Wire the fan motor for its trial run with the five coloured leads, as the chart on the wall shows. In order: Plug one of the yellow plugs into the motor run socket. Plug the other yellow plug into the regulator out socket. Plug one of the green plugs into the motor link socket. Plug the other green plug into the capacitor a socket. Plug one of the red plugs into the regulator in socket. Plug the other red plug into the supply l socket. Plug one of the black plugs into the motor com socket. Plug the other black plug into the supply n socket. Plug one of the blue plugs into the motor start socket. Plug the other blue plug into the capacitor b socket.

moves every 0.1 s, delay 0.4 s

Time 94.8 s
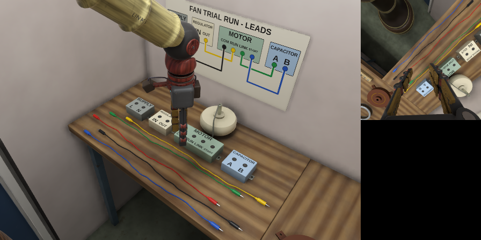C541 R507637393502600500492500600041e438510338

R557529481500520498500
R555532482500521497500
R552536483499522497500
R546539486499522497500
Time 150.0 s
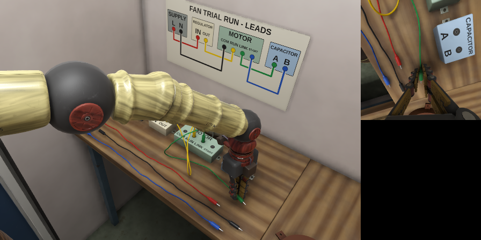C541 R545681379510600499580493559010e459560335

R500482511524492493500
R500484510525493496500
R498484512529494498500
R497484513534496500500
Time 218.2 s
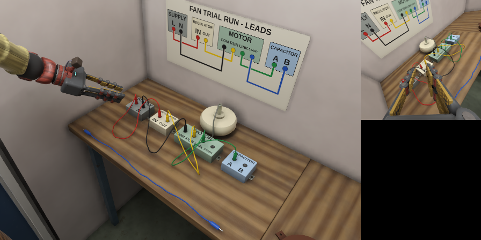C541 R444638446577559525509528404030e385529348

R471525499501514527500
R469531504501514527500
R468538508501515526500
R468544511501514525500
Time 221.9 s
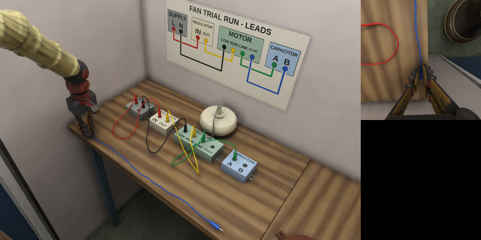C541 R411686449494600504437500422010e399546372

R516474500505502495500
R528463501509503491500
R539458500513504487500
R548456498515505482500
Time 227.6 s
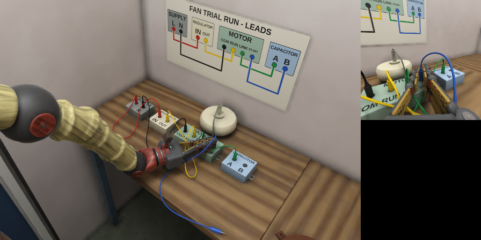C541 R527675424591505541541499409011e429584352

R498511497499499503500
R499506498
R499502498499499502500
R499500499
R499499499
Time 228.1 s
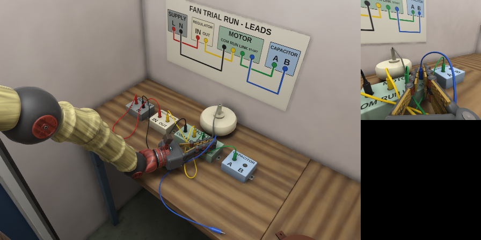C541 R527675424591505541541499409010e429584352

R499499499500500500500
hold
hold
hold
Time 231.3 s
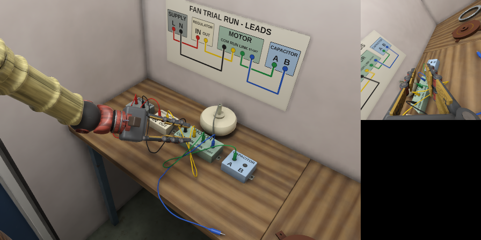C541 R503637397590541513479569430029e404532329

R509500464526533514500
R510505465525534513500
R510509467524535513500
R510512468523536512500
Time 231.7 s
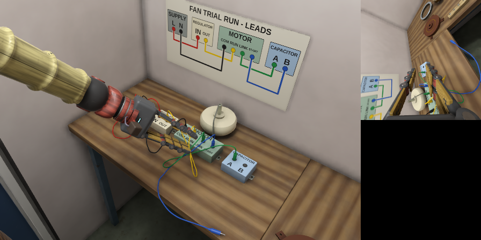C541 R506634383580560497441577477029e404522323

R510516469522536511500
R511519472521536510500
R512522474520537509500
R512525477519537509500
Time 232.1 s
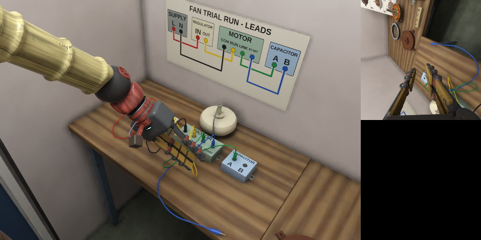C541 R510637369562577486430563535029e410519321

R511528479519537509500
R512531482518538510500
R512535485517538510500
R512538488516537510500
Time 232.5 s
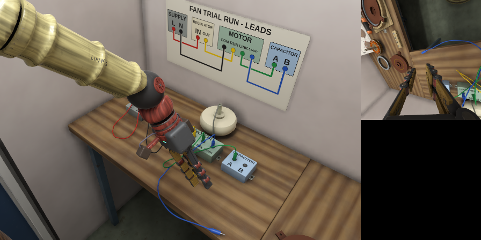C541 R515646359541589483455537581029e420521321

R510539491514535509500
R508536494512530508500
R506531497508522506500
R503523498505513504500
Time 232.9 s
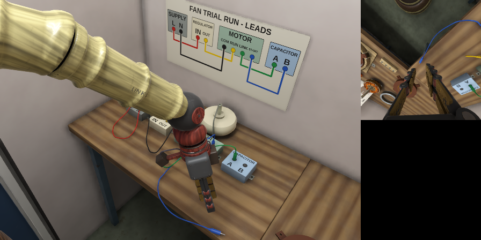C541 R520660353519598489502511599029e435528321

R500513500503506501500
R499506500
hold
hold
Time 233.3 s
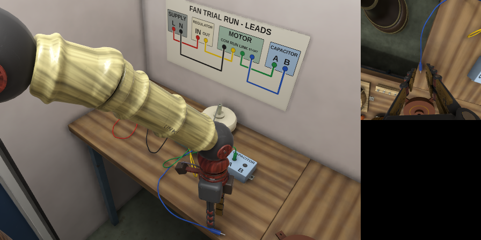C541 R523673352506600497535501594029e446537321

hold
hold
hold
R499500500
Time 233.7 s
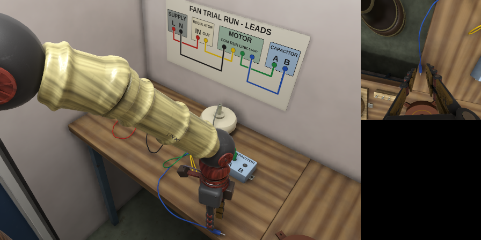C541 R523674352507600498536499593029e447538321

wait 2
R499506499500500501491
R500512499500499502500
R500516499500499502500
R500515499501500502500
R499514499
R499513499
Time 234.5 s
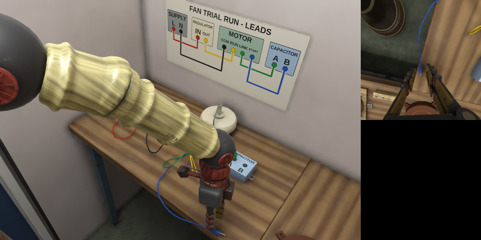C541 R523677352505600498536500593029e448539321

R499511500
R499508500
R500505501
R500503503500500500495
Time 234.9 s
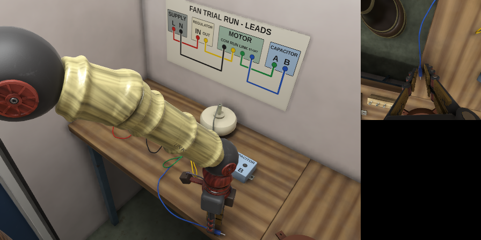C541 R524682352503600499536500593020e451543322

R501501505
R501501505
R501503503
R500506500
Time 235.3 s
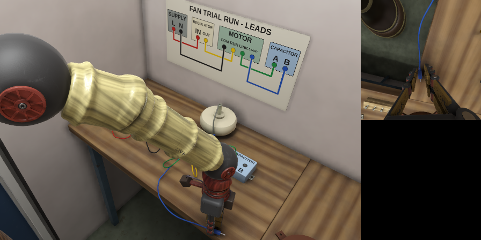C541 R524685352503600499536500593020e452545322

hold
hold
hold
R499500500500500500484
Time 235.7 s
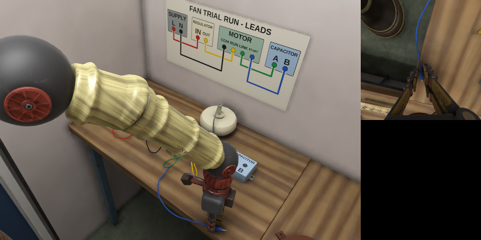C541 R524686354503600499536500593015e453546323

hold
hold
hold
hold
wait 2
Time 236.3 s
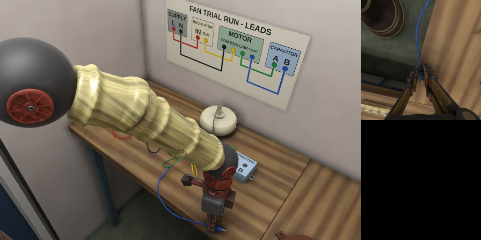C541 R524686354503600499536500593015e453547323

hold
hold
hold
R499498500
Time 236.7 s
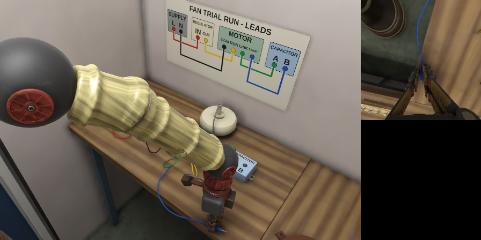C541 R524686354503600499536500593010e453547323

R500495502501500499500
R504487509503500498500
R508480519506500497500
R513471532511500496500
R517466542517500494500
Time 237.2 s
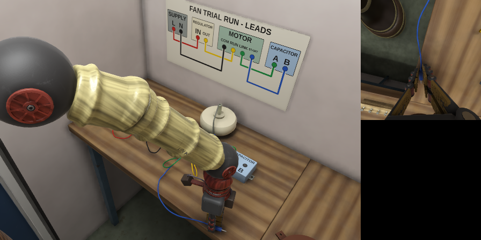C541 R525685354503600499536500593010e452546323

R519463548524501493500
R518465548529502493500
R516467544532503495500
R514470538533504498500
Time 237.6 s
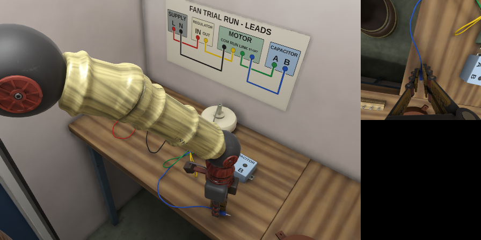C541 R529675366509599513535484592010e450541323

R512473533534505502500
R511476529535506504500
R510478526536508506500
R508480523535510508500
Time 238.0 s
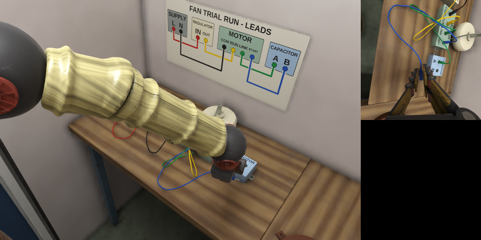C541 R536661385516584551537447576010e447541318

R508482520533512509500
R507484518532514511500
R507486516531515513500
R508488514529516516500
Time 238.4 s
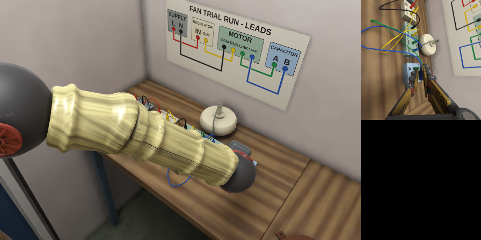C541 R540652395516558580547424545010e448550314

R509490512526516518500
R510492511524515521500
R511496508521512525500
R514500506518508528500
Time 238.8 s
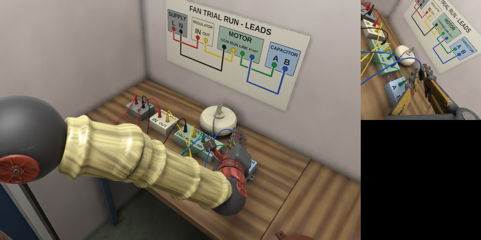C541 R544645404528520594568427495010e449563314

R516509502516505529500
R518519499514503527500
R515531495511502522500
R510540493507501516500
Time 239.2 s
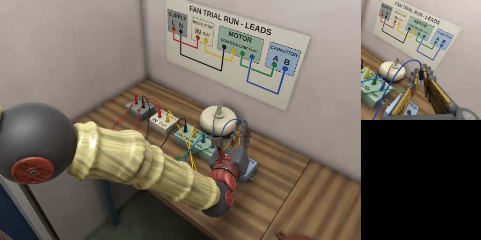C541 R548642407540505592583455467010e450566317

R502542490504501509500
R496538488
R494528488
R494519489
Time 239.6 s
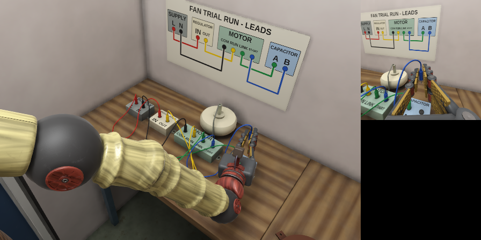C541 R556654407541504591591495459010e459576319

R496511493
R497507496
R498504499
hold
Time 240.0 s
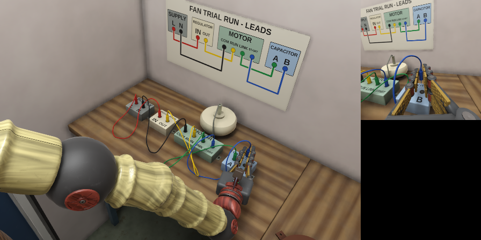C541 R554666402541504591591499459010e461585318

hold
hold
R499502499
R500504498
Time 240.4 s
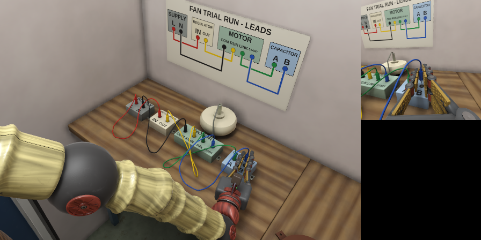C541 R554668401541504591591498459010e462586317

R500505499
R500505499
R499504500
R498504499
R498504500
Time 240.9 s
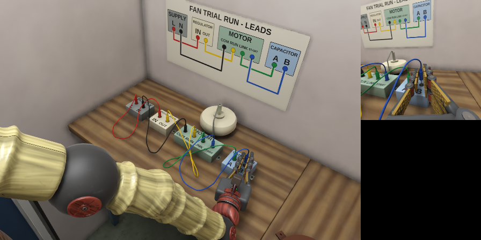C541 R554669401541504591591498459010e462587317

R499505500
R498507499
R498506499
R498506499
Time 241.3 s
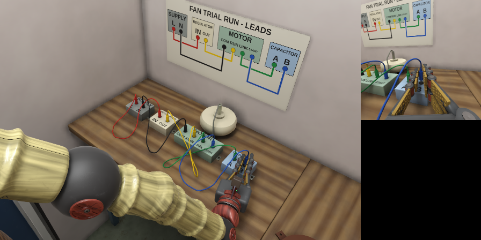C541 R554671401541503591591498459010e462589317

hold
hold
hold
R498506499
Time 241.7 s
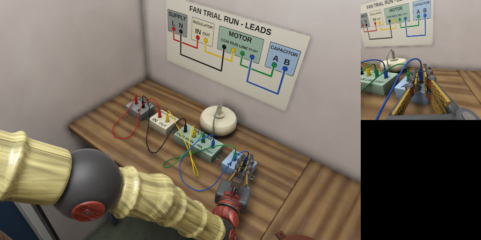C541 R554672401541503591591498459010e463590318

R498510499498500501500
R498514499
R498517499
R497520499497501502500
R497520498
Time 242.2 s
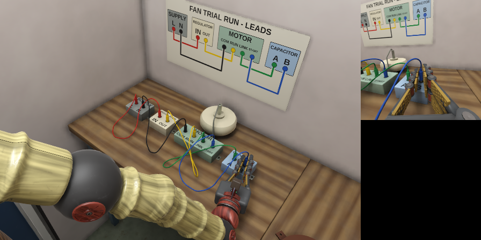C541 R554673401541503591591498459010e463591318

hold
R496516498
hold
hold
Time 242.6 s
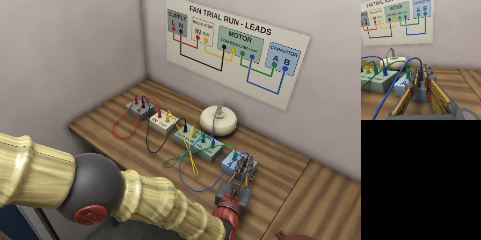C541 R554675401541503591591498459011e463593318

R497510499497500502500
R498505499498500501500e497498499
R499501500e497497499
R499499500e497498500
R499498500e499498500
R499498500500500500500
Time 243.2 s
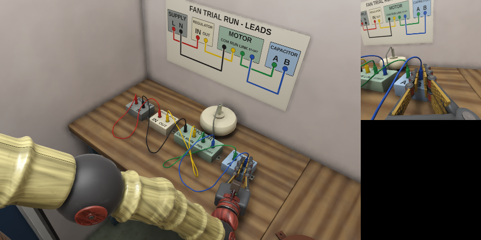C541 R554675401541503591591498459010e463593318

hold
hold
R499498499501500500512
hold
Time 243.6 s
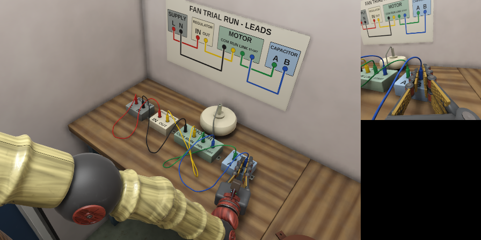C541 R554675401541504591591498459010e462592318

hold
R499498500
hold
hold
hold
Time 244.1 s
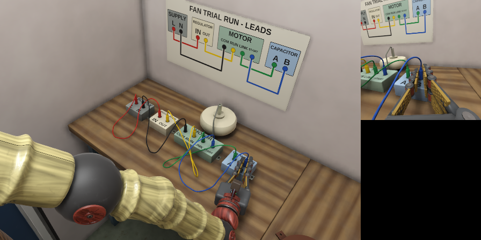C541 R554675401541504591591499459010e462592317

hold
R498500498
R497500495
R494498490
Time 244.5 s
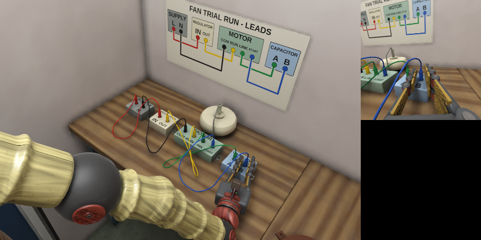C541 R554674401541503591591499459022e462592318

R491495483499500500500
R488487476497500501518
R485478473495500502500
R486467475492500503540
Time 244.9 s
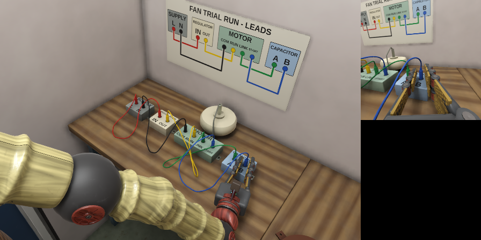C541 R553674399541503591591499459022e462591316

R486460479489500505540
R488453484486500506540
R489449487485499507540
R491447489485499507540
